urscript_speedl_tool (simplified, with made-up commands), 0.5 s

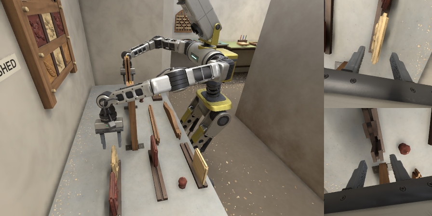R -250 534 1240, 0 100 0, 98 0 21, 50. L -206 534 543, 4 98 -21, -98 0 -21, 55. Base. Camera 695, 1 53 85, 100 -3 0

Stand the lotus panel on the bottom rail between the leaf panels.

right: speedl(in_tool([0.000, 0.000, 0.000, 0.00, 0.00, 0.00]), a=5)
right: rq_move(140)
left: speedl(in_tool([-0.019, -0.002, 0.069, 0.00, 0.00, 0.00]), a=5)
left: rq_move(129)
set_base([0.000, 0.000, 0.000])
